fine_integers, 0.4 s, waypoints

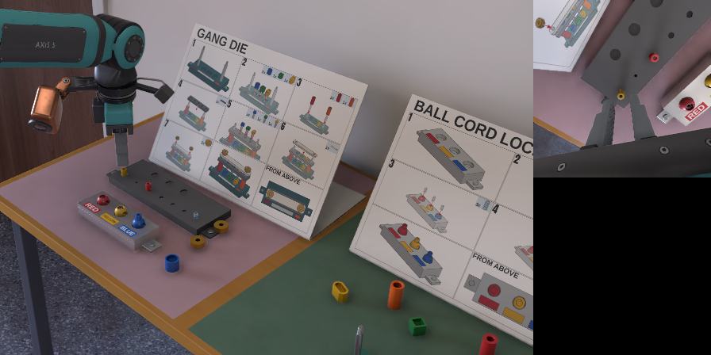R 626 -60 61, 0 0 -100, -82 -58 0, 21. Camera -413 -825 837, 77 35 -54, 43 -90 3
62583,-6020,6059,-27878,14456,3,2145

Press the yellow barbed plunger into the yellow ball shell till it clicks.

62756,-5961,6069,-27922,14338,-1,2146
